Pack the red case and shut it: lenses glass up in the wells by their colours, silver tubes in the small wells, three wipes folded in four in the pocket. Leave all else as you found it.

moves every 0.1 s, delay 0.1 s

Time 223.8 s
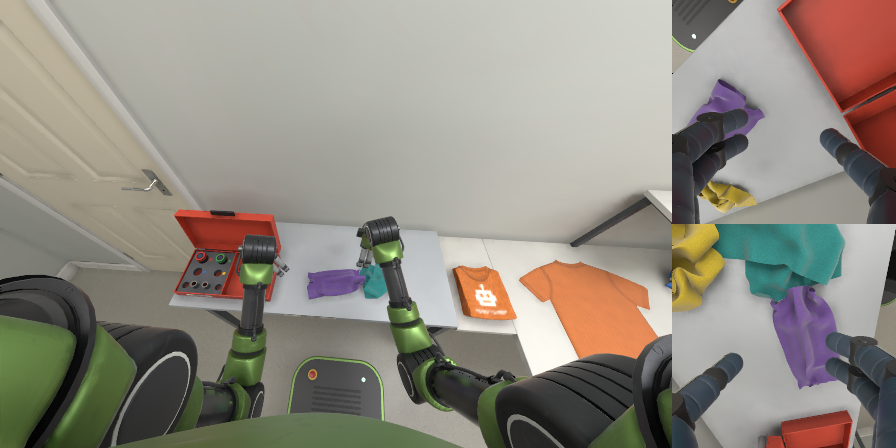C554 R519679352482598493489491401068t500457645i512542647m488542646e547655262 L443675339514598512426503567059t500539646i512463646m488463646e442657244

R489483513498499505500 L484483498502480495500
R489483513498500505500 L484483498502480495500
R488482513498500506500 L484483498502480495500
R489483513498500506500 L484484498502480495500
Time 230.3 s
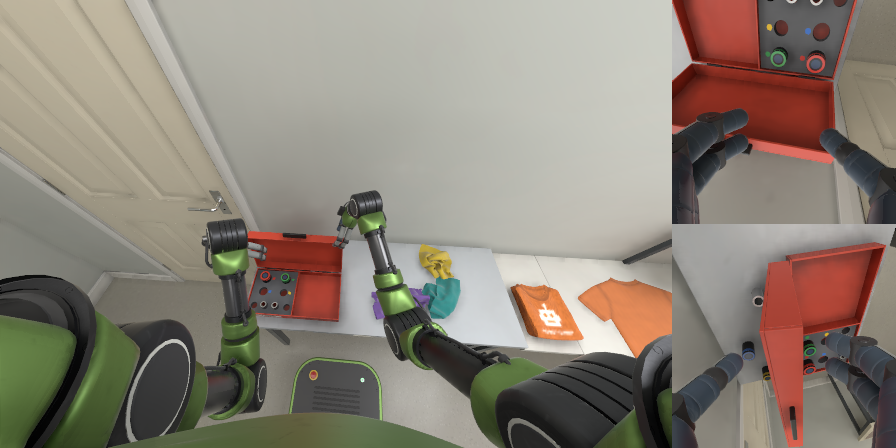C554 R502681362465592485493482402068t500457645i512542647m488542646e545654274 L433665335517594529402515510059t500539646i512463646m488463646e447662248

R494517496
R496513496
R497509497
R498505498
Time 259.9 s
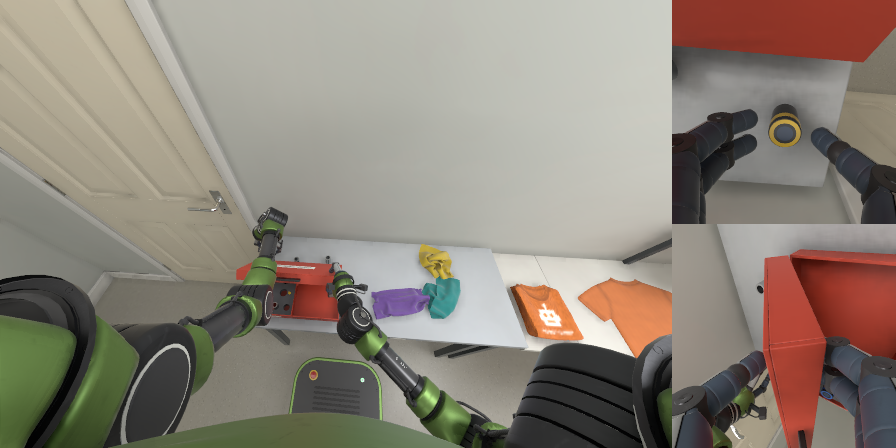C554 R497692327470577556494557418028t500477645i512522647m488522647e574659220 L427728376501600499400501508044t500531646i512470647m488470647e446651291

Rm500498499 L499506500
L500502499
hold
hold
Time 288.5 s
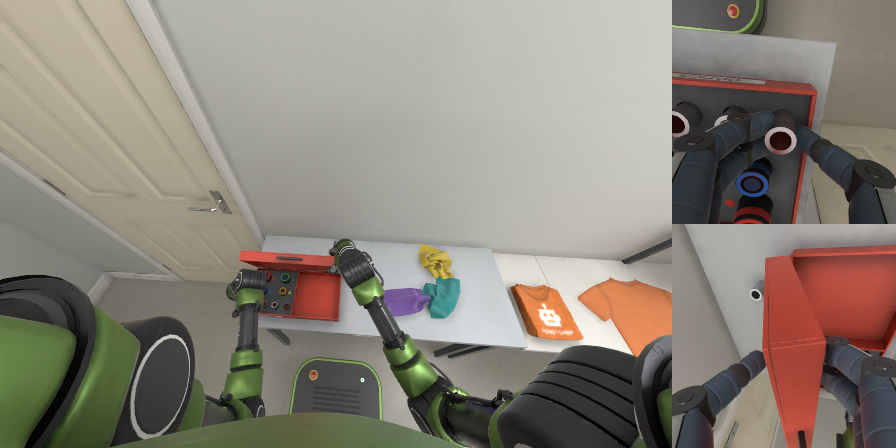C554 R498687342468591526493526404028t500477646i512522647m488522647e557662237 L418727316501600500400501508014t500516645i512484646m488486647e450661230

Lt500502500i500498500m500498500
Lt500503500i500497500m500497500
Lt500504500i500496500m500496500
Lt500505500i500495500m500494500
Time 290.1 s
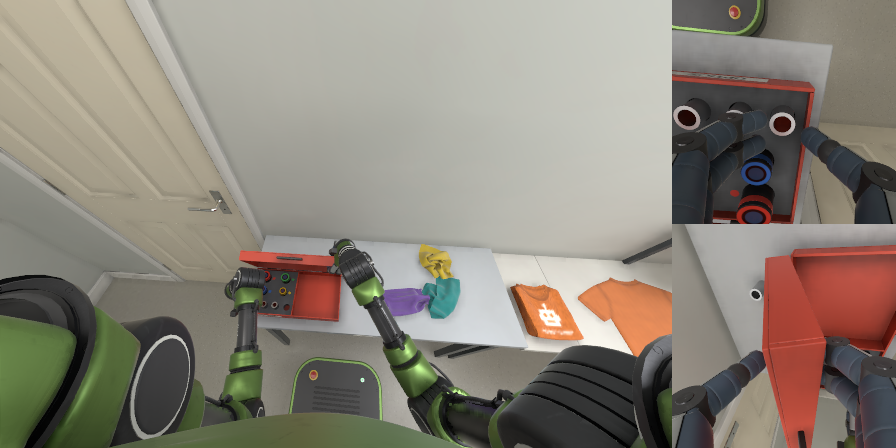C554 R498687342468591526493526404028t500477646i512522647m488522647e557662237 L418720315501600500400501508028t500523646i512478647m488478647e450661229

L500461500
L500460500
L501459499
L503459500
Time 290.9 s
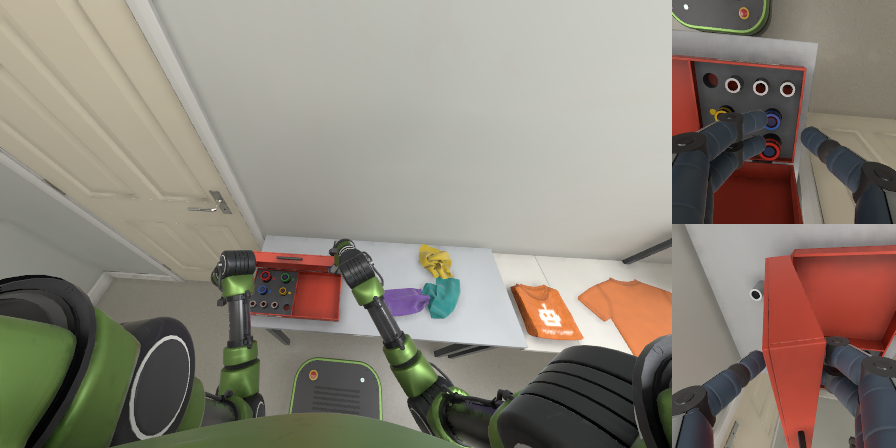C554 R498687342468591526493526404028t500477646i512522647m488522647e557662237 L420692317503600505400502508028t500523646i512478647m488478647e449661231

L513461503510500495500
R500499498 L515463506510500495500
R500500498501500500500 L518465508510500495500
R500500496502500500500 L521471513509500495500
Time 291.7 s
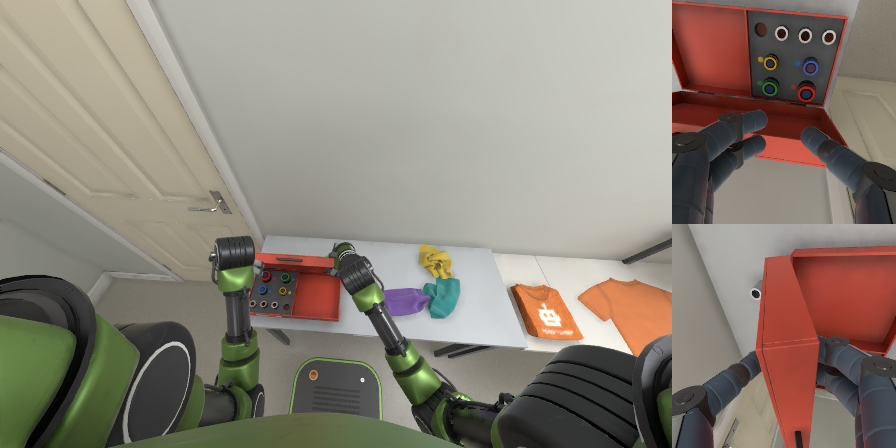C554 R498688339468590531493530405028t500477646i512522647m488522646e558662235 L434672326512596524401510509028t500523646i512478647m488478647e448662237

R499503486509500499500 L529500527
R499504484509500500500 L529502527501501498500
R499505483510500500500 L529502527501501498500
R499506482511500500500 L529502527502500497500
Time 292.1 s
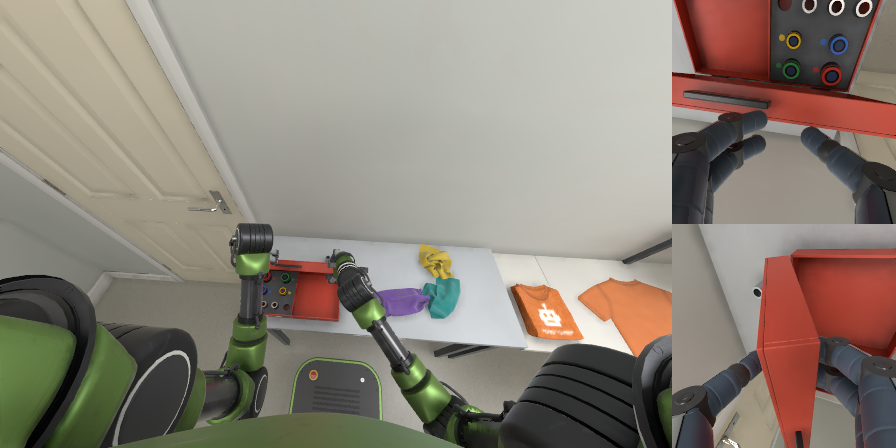C554 R497689334469585542493542409028t500477646i512522647m488522646e565661226 L446672337515596525401513510028t500523646i512478647m488478647e447662249

R499506482511500499500 L529502527
R499507482511500499500 L529502527501500498500
R499508482511500499500 L529503527501501498500
R499509483511500499500 L530505526502501497500
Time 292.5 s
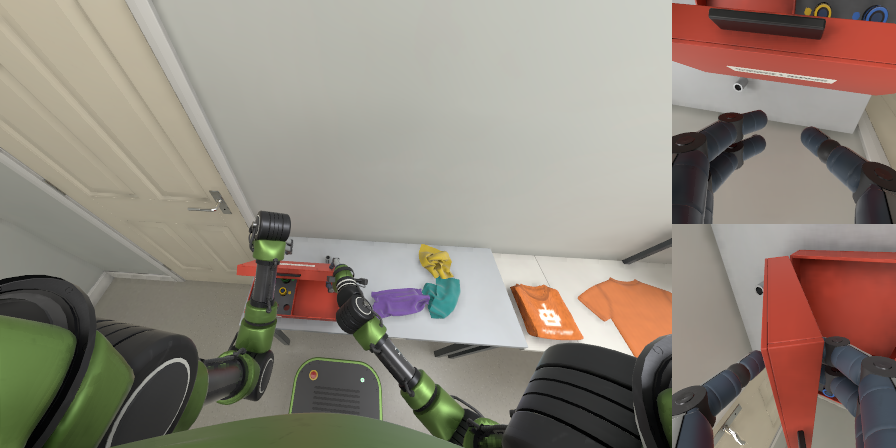C553 R498686335470579553494554416028t500477646i512522647m488522646e573654229 L457668354517595526402515509028t500523646i512478647m488478647e450656265

R499509483511499500500 L530507525
R499509484511499500500 L530511522499500499500
R499508485510499500500 L530516520496500502500
R499508487510500499500 L530521516494500504500
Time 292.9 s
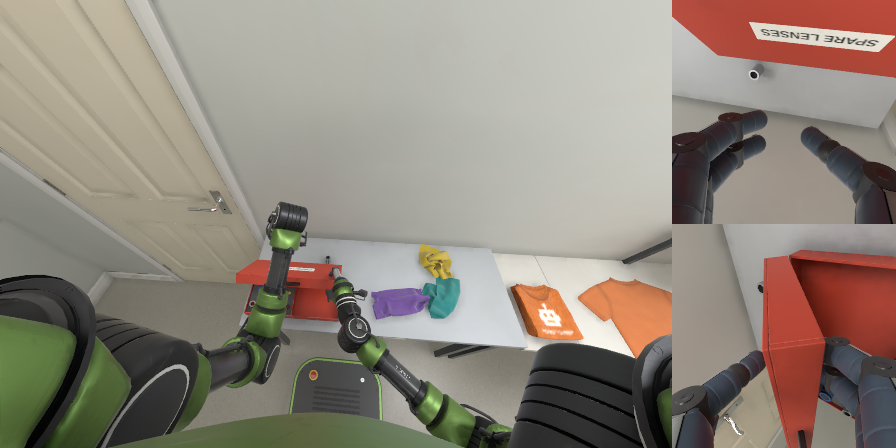C554 R497695323470573562495564423028t500477646i512522647m488522647e577658219 L466677355518595526402516510028t500523646i512478647m488478647e452661264

R499507488509500499500 L529524514493500505500
R500507490507500500500 L528526511492500505500
R499506491506500500500m500499500 L527528509492500505500
R499504493505500500500 L526529508492500505500
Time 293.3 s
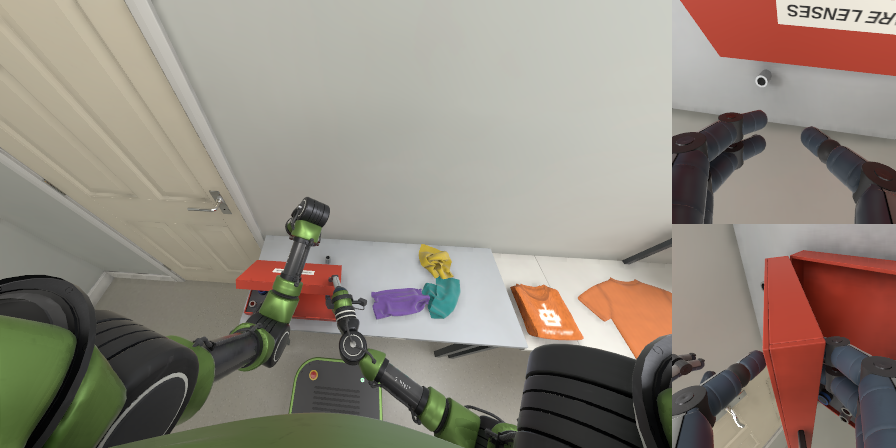C554 R496694321471565570495572430028t500477646i512522647m488523647e582654222 L477684363512598515401510509028t500523646i512478647m488478647e458654276

R499502495 L526529508492500506500
R500501497502500500500m500498500 L525529508492500506500
R500500498 L524531507492500505500
L521533506493500504500
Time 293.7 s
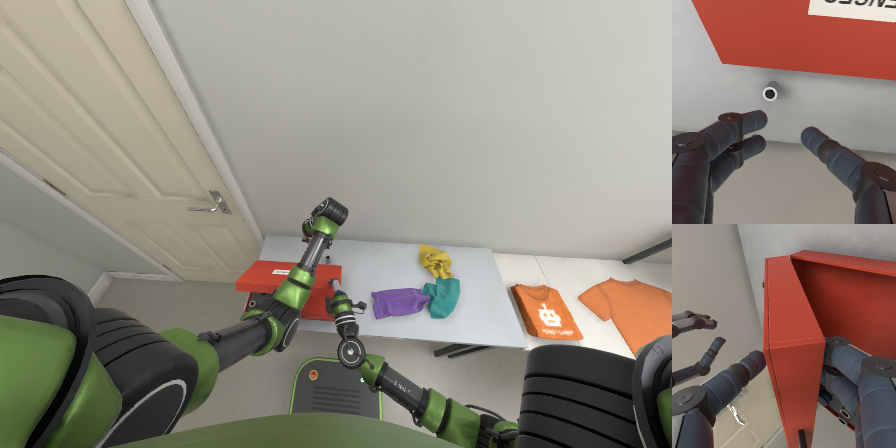C554 R496695320471563572495574433028t500477646i512522647m488523647e582654222 L485693365505600506400504508028t500523646i512478647m488478647e463651282

L518535505494501504500
Rm500498499 L513536503
L508537501
L503535500
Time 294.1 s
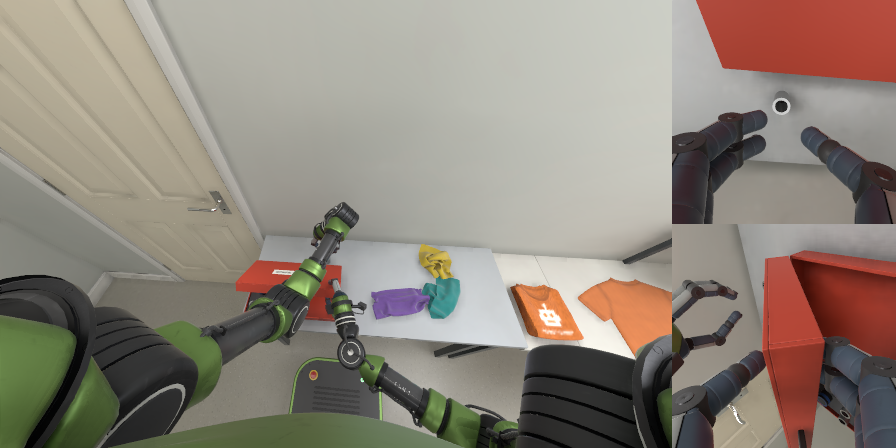C554 R496695320471563572495574433028t500477646i512522647m488522647e582654222 L492708367500600499400500508028t500523646i512478647m488478647e469646289

L501530499
L500522499
L500516499
hold
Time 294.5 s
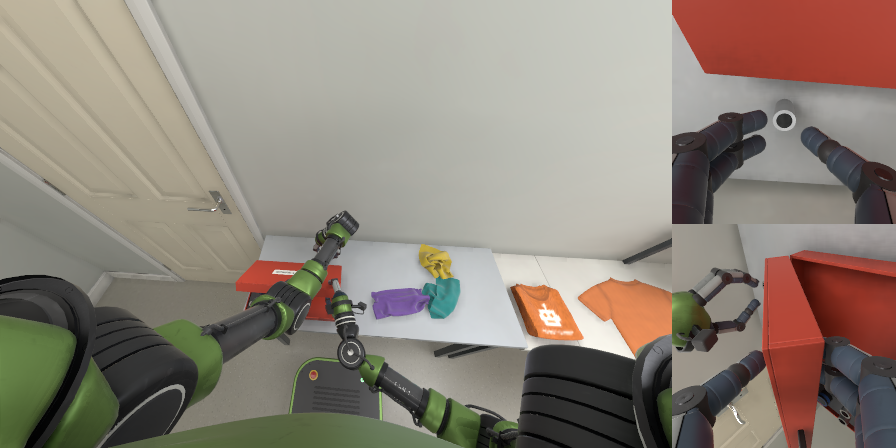C554 R496695320471563572495574433028t500477646i512522647m488522647e582654222 L492718367500600500400500508028t500523646i512478647m488478647e470646291

hold
L499500499
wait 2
Rm500498499 L499501499t500504500i500496500m500496500
L499504500t500507500i500494500m500494500
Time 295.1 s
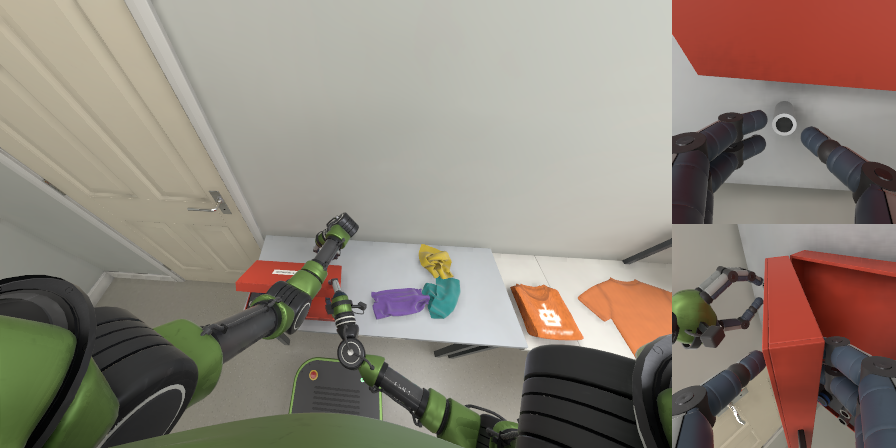C554 R496695320471563572495574433028t500477646i512522647m488522647e582654222 L492719367501600500400501508028t500523646i512478647m488478647e470646291

L498507500i500494500
L498509500
L498511500
Rm500498500 L499511500
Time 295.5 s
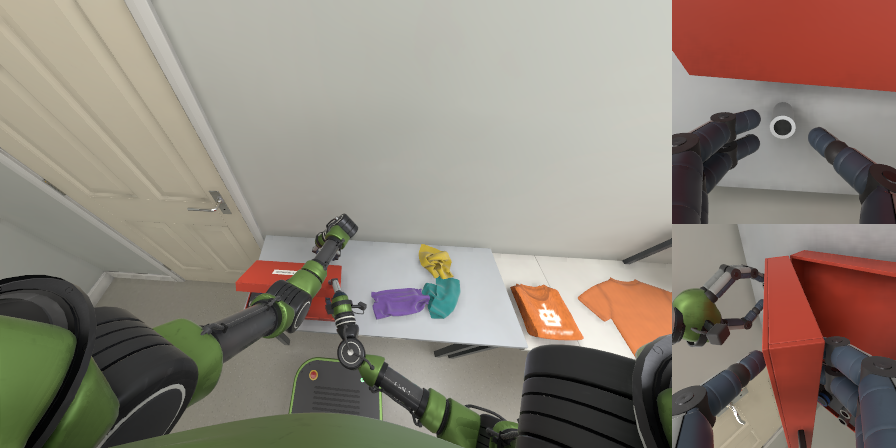C554 R496695320471563572495574433028t500477646i512522647m488522646e582654222 L491722367500600500400501508040t500529646i512472647m488472647e470645292

L500511499
L500510499
L500508499
L499506499
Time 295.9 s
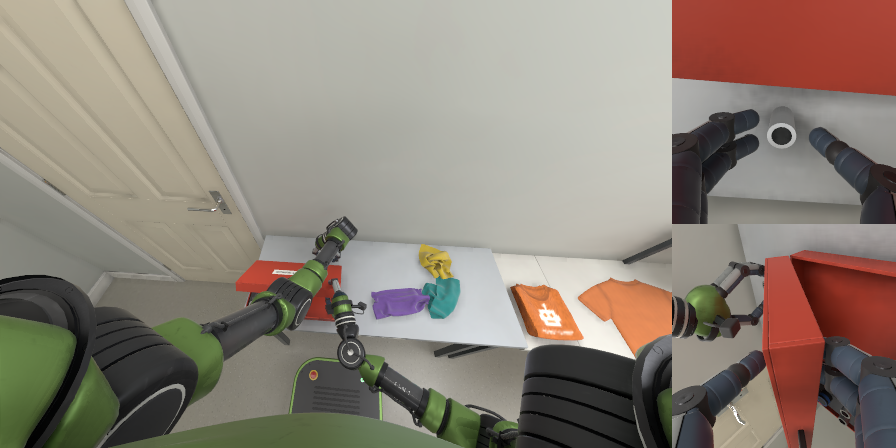C554 R496695320471563572495574433028t500477646i512522647m488522647e582654222 L491726367500600500400500508041t500530646i512472647m488472647e471644293

L499504499
hold
L500500499
L500499499
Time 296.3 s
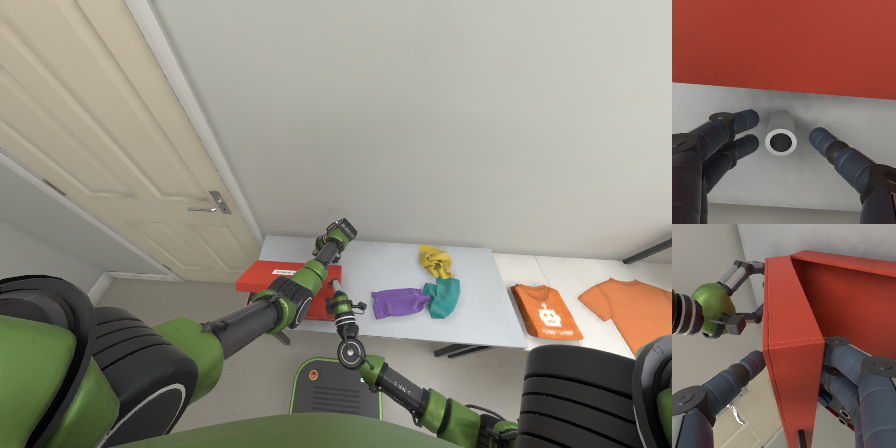C554 R496695320471563572495574433028t500477646i512522647m488522647e582654222 L491727368501600500400501508041t500530646i512472647m488472647e471644293

hold
Lt500495500i500504500m500505500
Li500505500m500506500
Lt500495500i500505500m500506500
Rm500497499 Lt500495500i500505500m500506500
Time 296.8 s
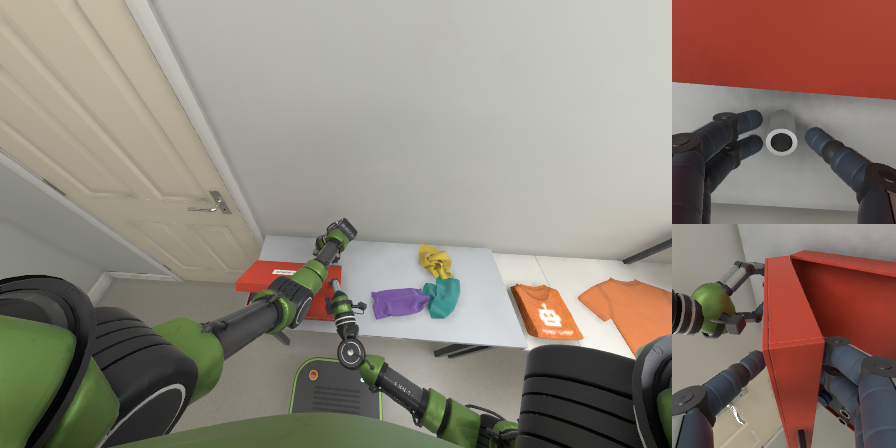C554 R496695320471563572495574433028t500477646i512522647m488522647e582654222 L491727368501600500400501508033t500526646i512475647m488476647e471644293

Lt500495500i500505500m500506500
Lt500495500i500505500m500506500
Lt500495500i500505500m500506500
Lt500495500i500505500m500506500
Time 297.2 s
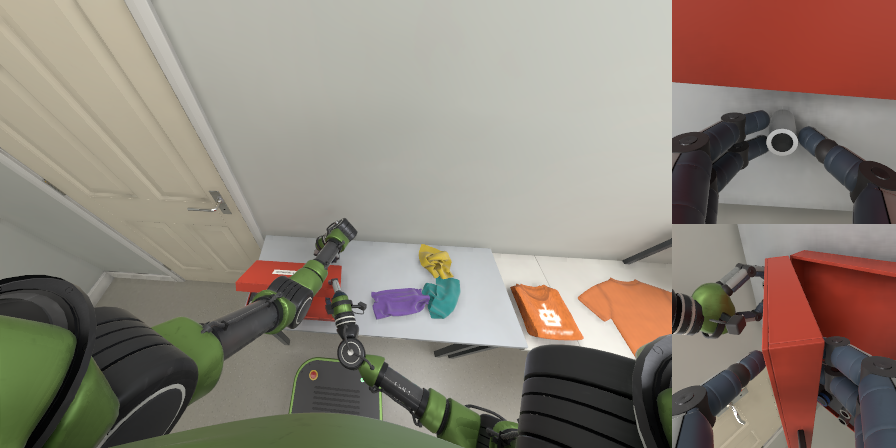C554 R496695320471563572495574433028t500477646i512522647m488522647e582654222 L491727368501600500400501508021t500520646i512481647m488483647e471644293

Lt500499500i500505500m500501500
Rm500498499 Li500505500
Lt500496498i500502499m500505498
Lt500489496i500504498m500509497
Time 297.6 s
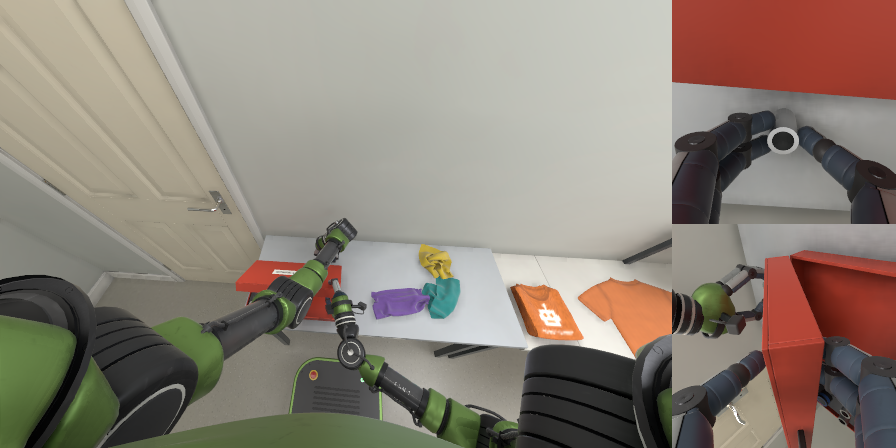C554 R496695320471563572495574433028t500477646i512522647m488522646e582654222 L491727368501600500400501508017t500519646i512485647m488485647e471644293

Lt500489496i500505498
Rm500498500 Lt500489496i500507497m500509497
Li500508497m500510496
Lt500489496
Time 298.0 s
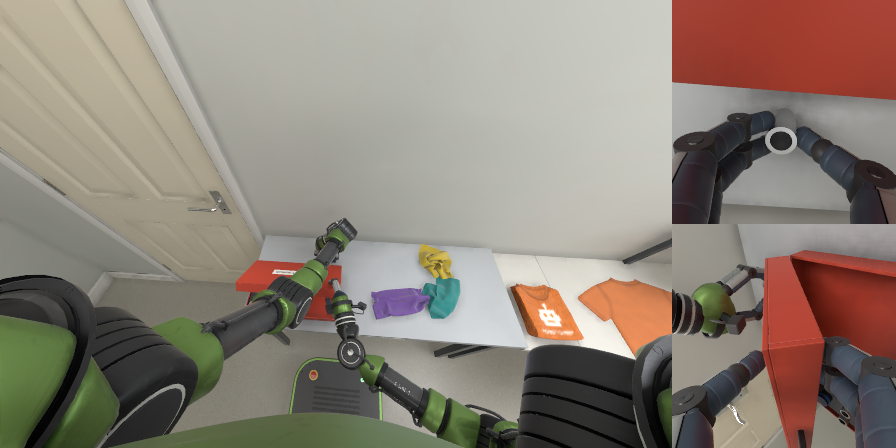C554 R496695320471563572495574433028t500477646i512522647m488522646e582654222 L491727367501600500400501508014t500516645i512484646m488485647e471644293

Li500508497
hold
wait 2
L500494499i500509497m500510497
L499488499t500488496
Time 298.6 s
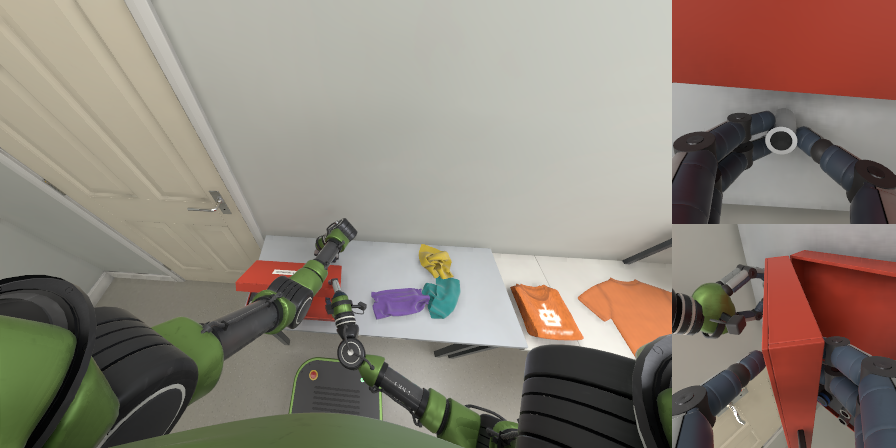C554 R496695320471563572495574433028t500477646i512522647m488522647e582654222 L491727367501600500400501508014t500516645i512484646m488486647e471644293

L499479499i500510496
L499473499m500511496
L500467499
L499465499
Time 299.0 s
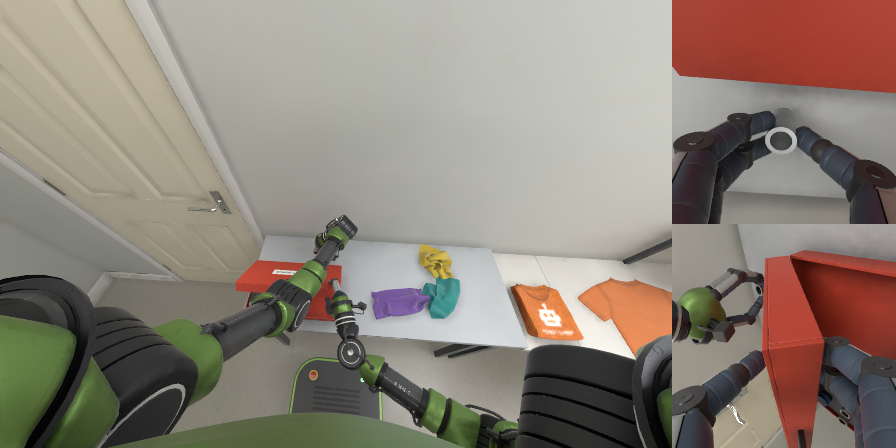C554 R496695320471563572495574433028t500477646i512522647m488522647e582654222 L491720367501600500400501508014t500516645i512485646m488486647e469646291

L498463499t500486495i500511496m500512496
L496462499t500486494m500512495
L493463497501500499500
L489464496502500499500
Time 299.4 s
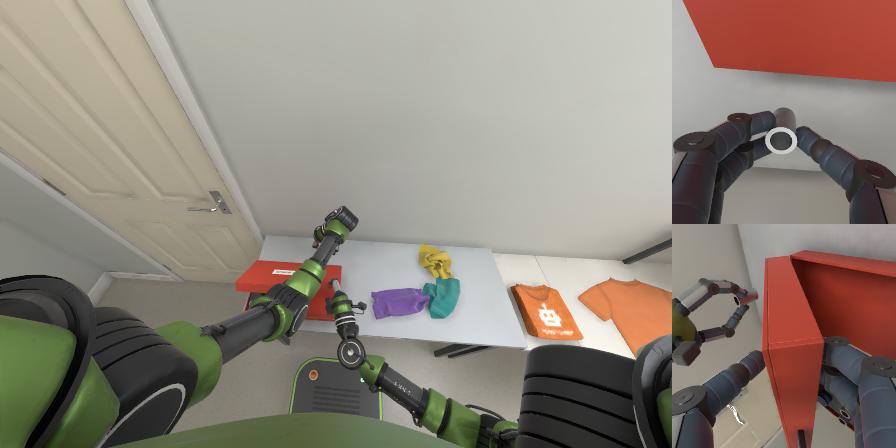C554 R496695320471563572495574433028t500477646i512522647m488522647e582654222 L491708368501600500400501509013t500516645i512485646m488486647e468647289

L485465494504499498500
L482466494506499497500
L479469493508500496500
L477470493508500496500
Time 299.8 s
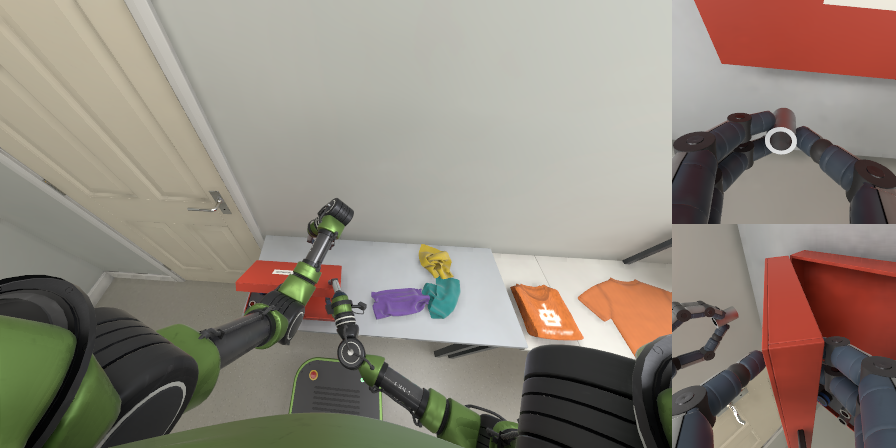C554 R496695320471563572495574433028t500477646i512522647m488522647e582654222 L486696366503600505400503508013t500516645i512485646m488486647e465650285

L475471492508500497500
L475471492508500497500
L475472492508500497500
Rm500499499 L476472492508500497500
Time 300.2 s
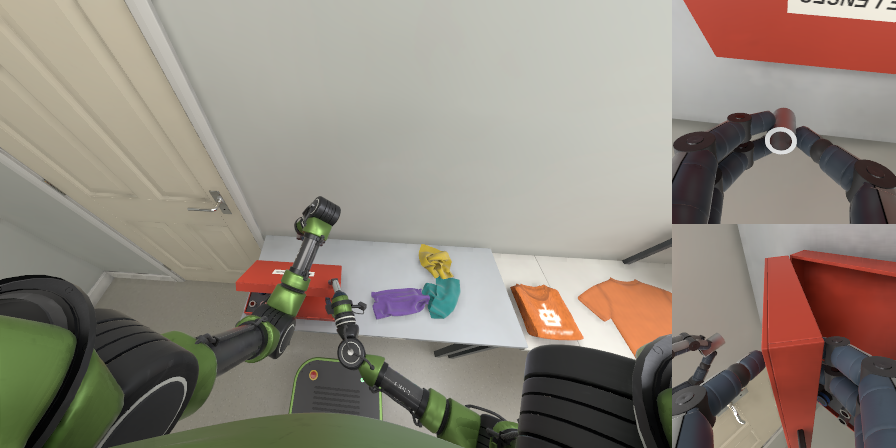C554 R496698318471563572495574433028t500477646i512522647m488522647e582657220 L477687362509598516401507509013t500516645i512485646m488486647e458657274

L476471492508500497500
L476471492508500496500
R500498500499500500500 L475472491508500496500
R500497502498500500500 L475473490509500496500
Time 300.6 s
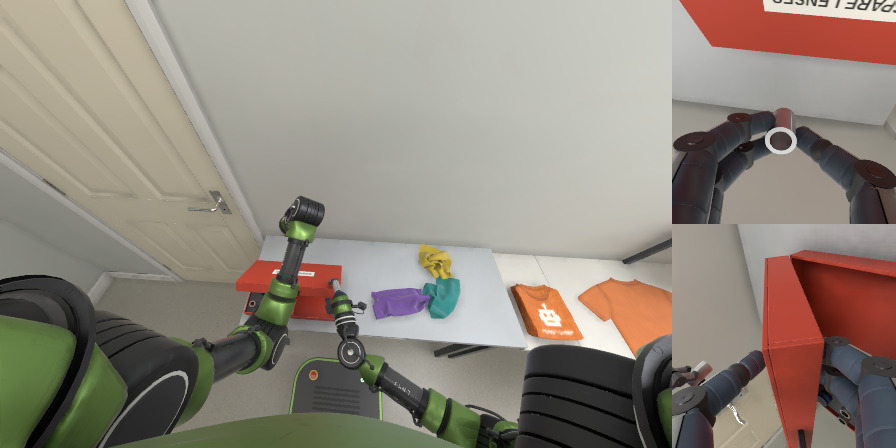C554 R496698318471563572495574433028t500477646i512522647m488522646e582657220 L468677360513596526401511510013t500516645i512485646m488486647e454659269

R500495503496500500500 L475475487509500497500
R500494505495500500500 L474477484509499497500
R500494506494500500500m500497500 L475481480
R501492507494500501500 L475486476502500499500t500487495i500512495
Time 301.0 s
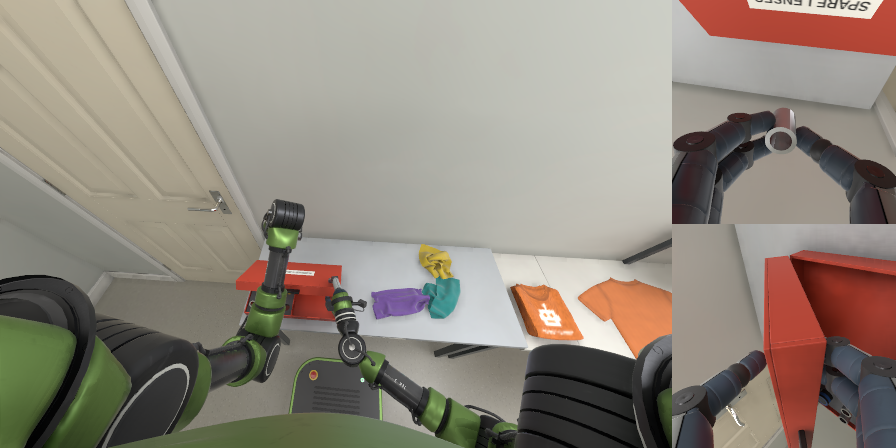C554 R496697320471567569495571429028t500477646i512522647m488523646e580658220 L459668355517592536402514511013t500516645i512485646m488486647e450661261

R501492509492500501500 L476491472
R501491510492500501500 L478496470499500501500
R501491512491500500500 L479499468498500501500
R500490513490500501500 L480501468498500501500
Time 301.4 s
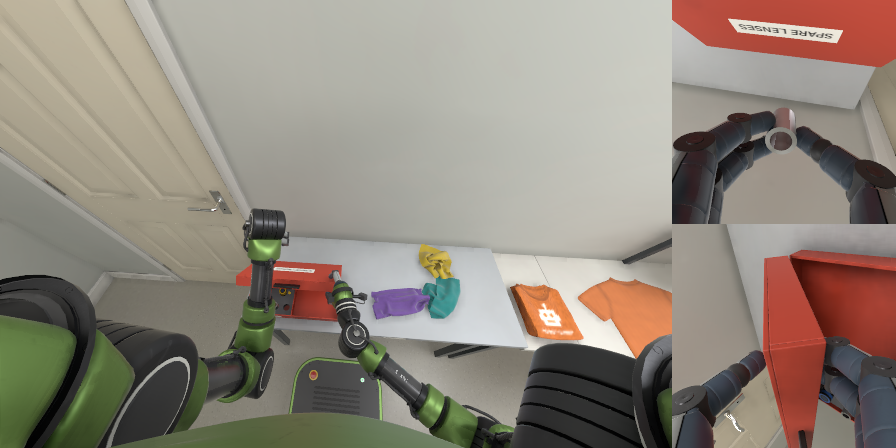C554 R497695324470573562495564423028t500477646i512522647m488522647e577658219 L451665346517591537402514511013t500516645i512485646m488486647e448662253

R501489514489500501500 L480501467498500501500
R501489515489500501500 L480501467498500501500
R501490516488500501500 L480501467498500501500
R501491517488500501500 L481502468498500501500
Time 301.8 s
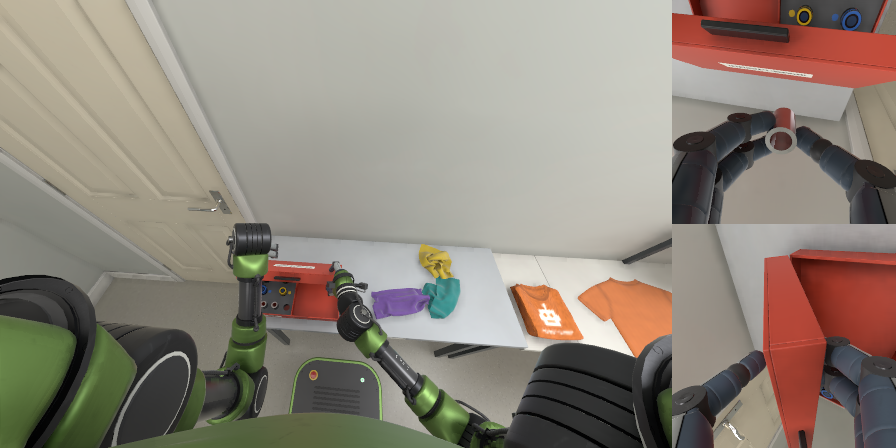C553 R498686336469580552495553415028t500477646i512522647m488521647e572655230 L444660341516592534401514510013t500516645i512485646m488486647e448657249

R501491518488500501500 L481503468498500501500
R501491519487500500500 L483505468498500501500
R502492520487500500500 L487511469496500502500
R502493520487500501500m500499499 L493518472494500503500
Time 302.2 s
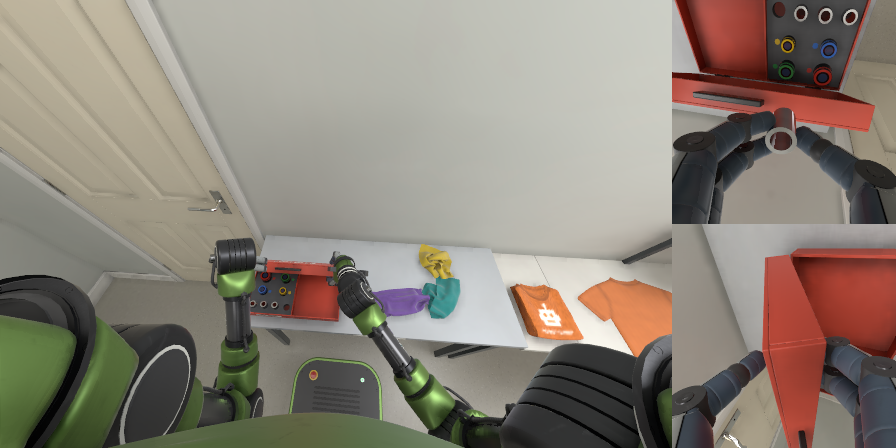C553 R498684342468586540494541409028t500477646i512522647m488521647e566656235 L438662331516593532401513510013t500516645i512485646m488486647e449656241

R502494520487500501500 L501525478492500504500
R502495520487500501500 L509530485491500505500
R502496521487500501500 L514532491490500505500
R502497520487500501500m500500501 L517533495490500504500
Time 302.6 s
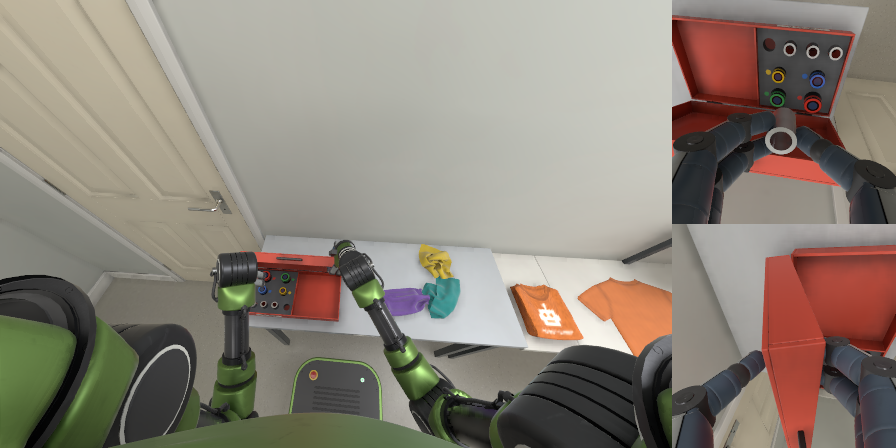C553 R498682349467591526494525403027t500477646i512522647m488521646e558657246 L438670323512596524401510509013t500516645i512485646m488486647e448654232

R502497520487500501500m500500501 L518532496491500504500
R502498519488500500500 L518532497492500504500
R502499518488500500500m500501500 L518532497492500504500
R501500517489500501500 L517533497491500503500
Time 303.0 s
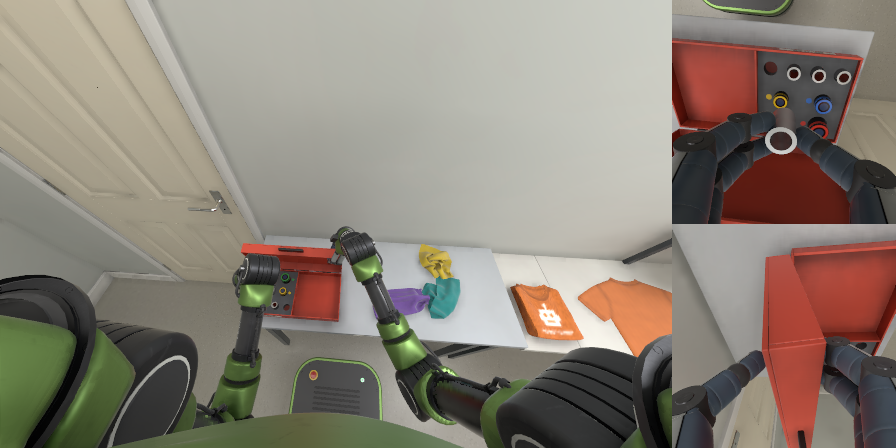C554 R498687349466594511493509401028t500477646i512522647m488521647e551661250 L443687315506599513401505509013t500516645i512485646m488487647e444660226

R501500517489500501500 L516533497491500503500
R502501516490500501500 L514534497492500503500
R502501514491500500500 L511535498495500502500
R501501512492500500500 L508536498497500501500
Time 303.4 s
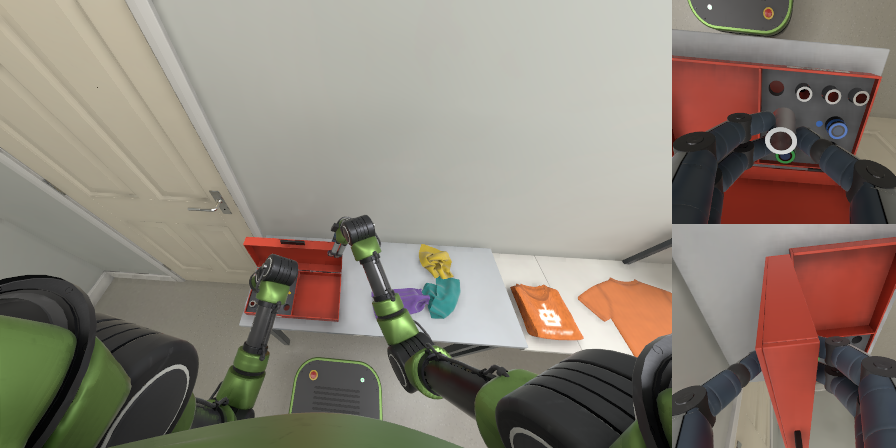C554 R499687356465594496493494400028t500477646i512522647m488522647e547658264 L449701314501600501400501508013t500516645i512485646m488487647e442661230

R501501511493500500500 L505536497
R501501509493500501500 L503536497
R501501507494500501500t500500499 L502532498
R501501506496500500500 L501528499
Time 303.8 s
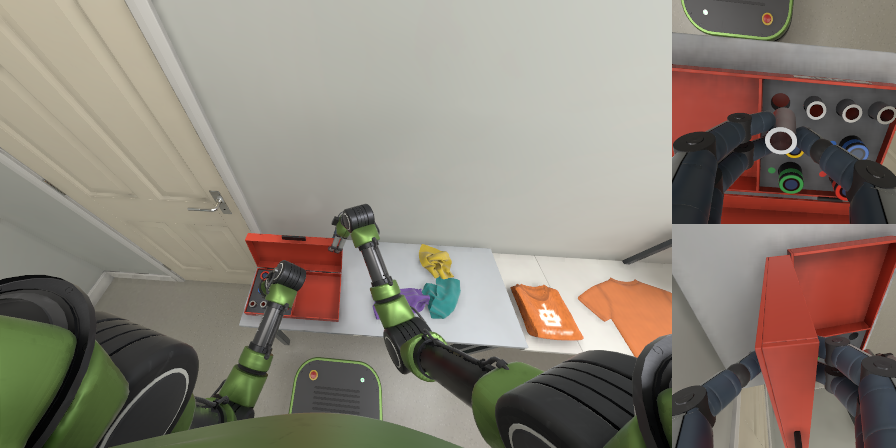C554 R499688360465593487494484401028t500477646i512522647m488522647e545655271 L450715313501600499400501508013t500516645i512485646m488487647e442661230

R501501505497500500500 L501521499
L500514499
Rt500501500 L500507499
R501499499
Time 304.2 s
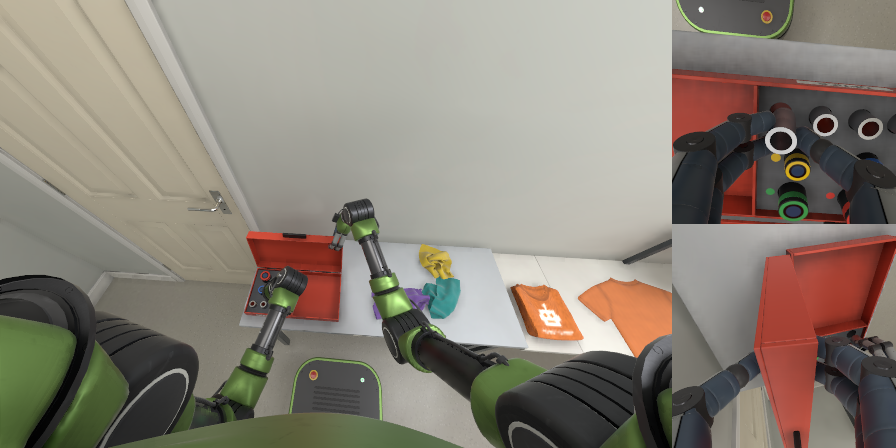C554 R499689361465592484494481402029t500476645i512522647m488522647e545654273 L451722313501600499400501508013t500516645i512485646m488487647e442661230

hold
hold
L501500499
hold
Rt500501500 L502501499
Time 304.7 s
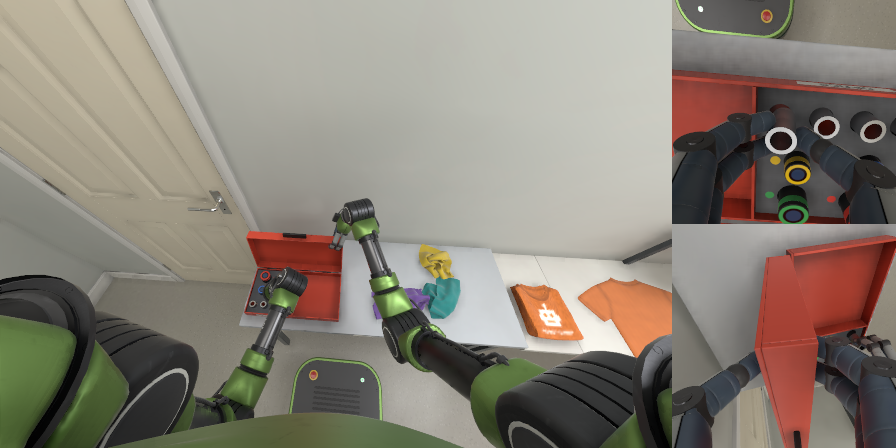C554 R499689362465592484494481402028t500477645i512522647m488522647e545654273 L451723313501600499400501508013t500516645i512485646m488487647e442661230

hold
L502501499
Rt500501500 L502502499
L502503499
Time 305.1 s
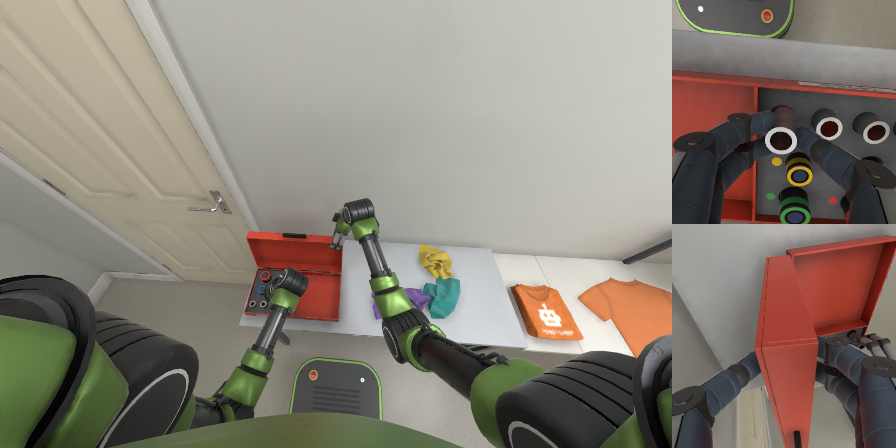C554 R499688362465592484494481402028t500477646i512522647m488522647e545654273 L451723313501600499400501508013t500516645i512485646m488487647e442661230

L501503499
L501503499
L501503499i500513495m500513495
L500503499
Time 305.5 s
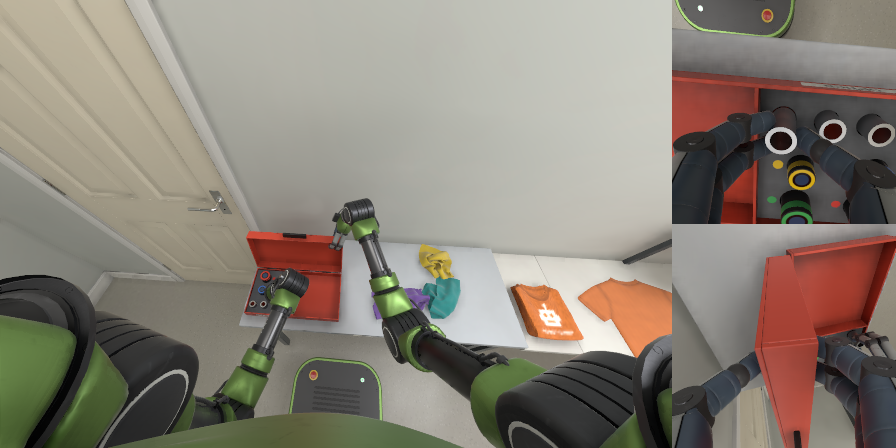C554 R499688362465592484494481402028t500477646i512522647m488522647e545654273 L452725313501600499400501508013t500516645i512485646m488487647e442661230

L500503499
L500503499
L501503499
L501502499
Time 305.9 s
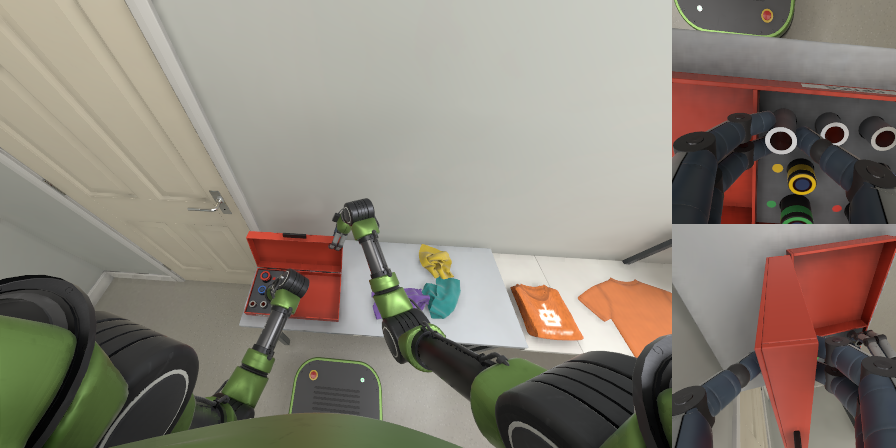C554 R499688362465592484494481402028t500477646i512522647m488522647e545654273 L451726313501600499400501508013t500516645i512485646m488487647e442661230

L500502499
L500502499
hold
hold
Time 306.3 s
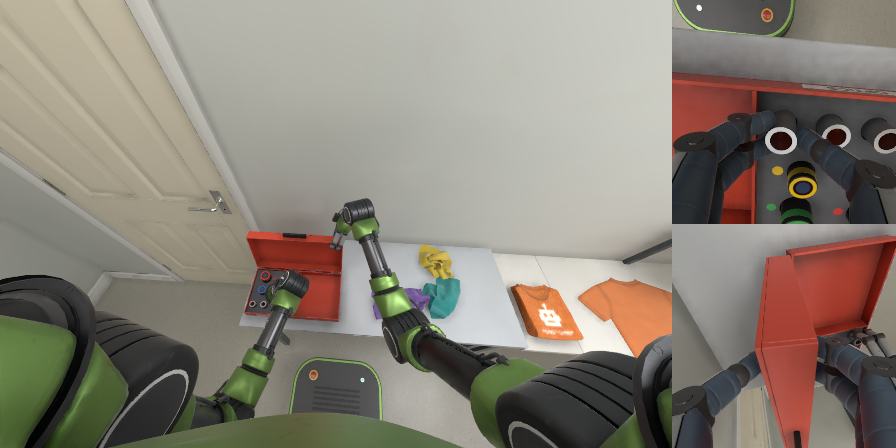C554 R499688362465592484494481402028t500477646i512522647m488522647e545654273 L451727313501600499400501508013t500516645i512485646m488487647e442661230

hold
Lt500491497i500510496m500510496
Lt500497499i500503499m500503499
Lt500501500i500499500m500499500
Lt500502500i500498500m500498500
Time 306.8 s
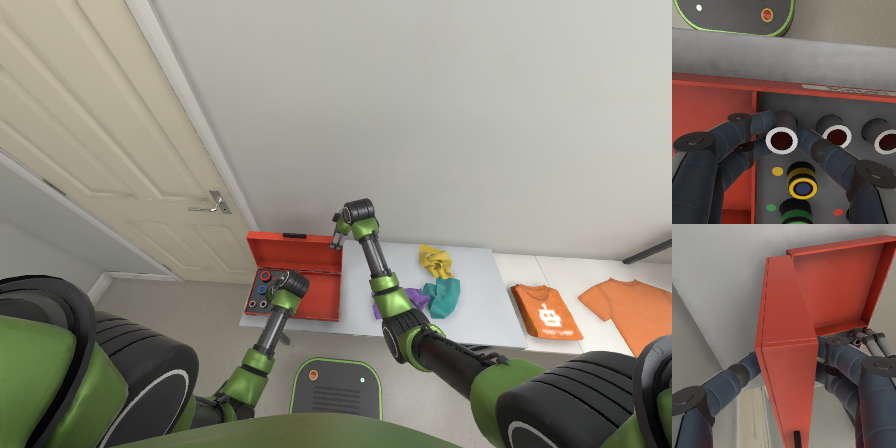C554 R499688362465592484494481402028t500477646i512522647m488522647e545654273 L451727313501600499400501508014t500517645i512485646m488487647e442661230

Lt500503500i500497500m500497500
Li500497500m500497500
hold
Li500499500m500496500
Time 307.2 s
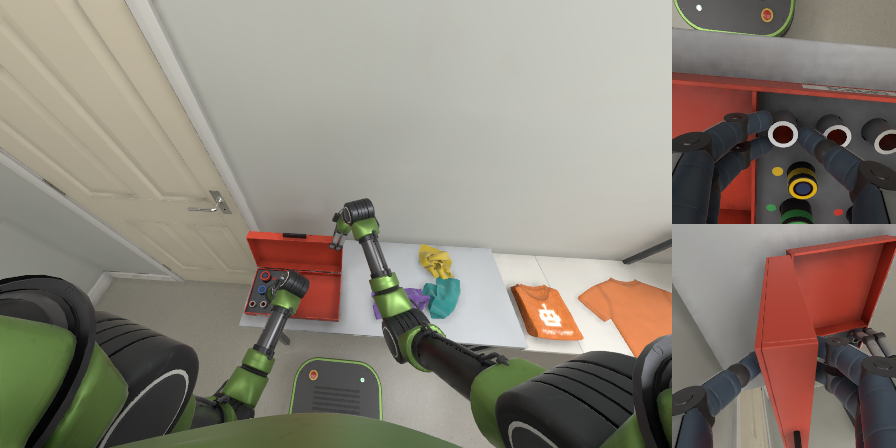C554 R499688362465592484494481402028t500477646i512522647m488522647e545654273 L451727313501600499400501508021t500520645i512481646m488483647e442661230

Lm500497500
hold
Rt500501499
hold
hold
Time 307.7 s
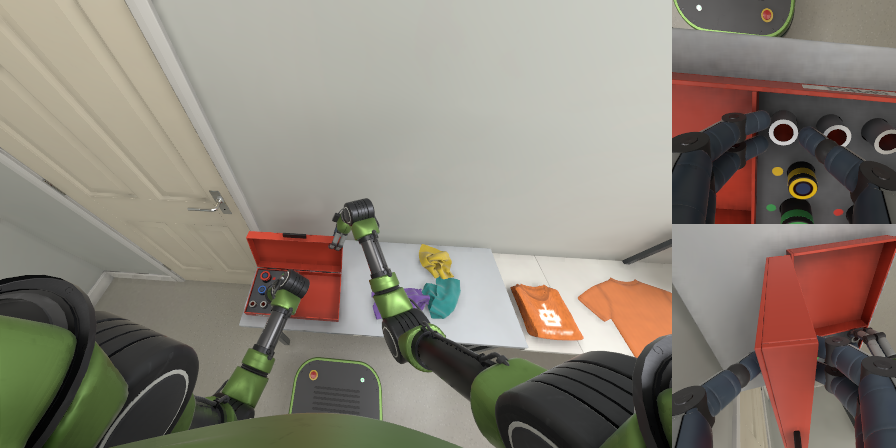C554 R499689362465592484494481402028t500477645i512522647m488522647e545654273 L451727313501600499400501508023t500520645i512481646m488480647e442661230

hold
Rt500496500i500504500m500504500
Rt500486500i500513500m500513500
Rt500483500i500515500m500515500
Rt500488501
hold
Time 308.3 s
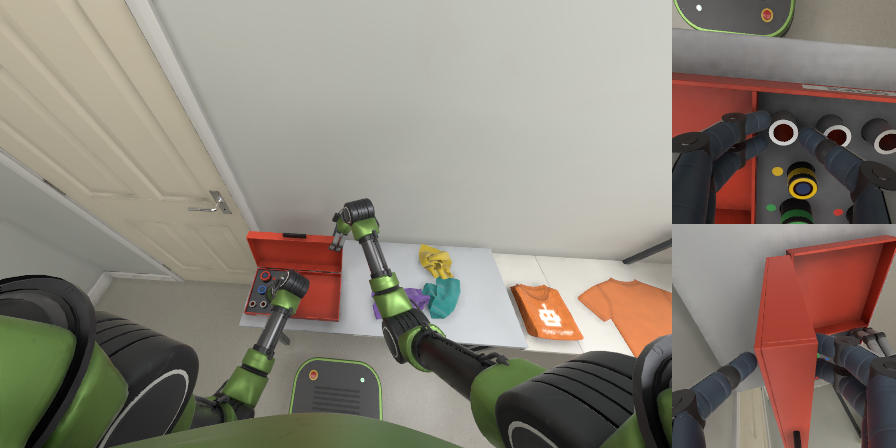C554 R499688362465592484494481402054t500463645i512534647m488534647e545654273 L451727313501600499400501508023t500520645i512481646m488480647e442661230

Rt500499500
hold
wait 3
R502495500 L500492499
R504490501 L501483500
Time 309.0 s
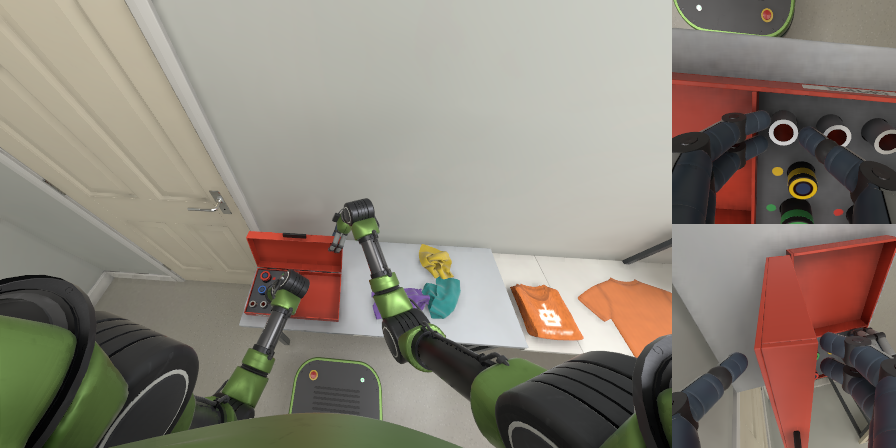C554 R499688362465592484494481402060t500461645i512537647m488538647e545654274 L451726313501600499400501508023t500520645i512481646m488480647e442661230

R507482502 L504472500
R509477502 L507467501500501500500
R514475501 L509471502500507500500
R519476499 L510481502500513500500
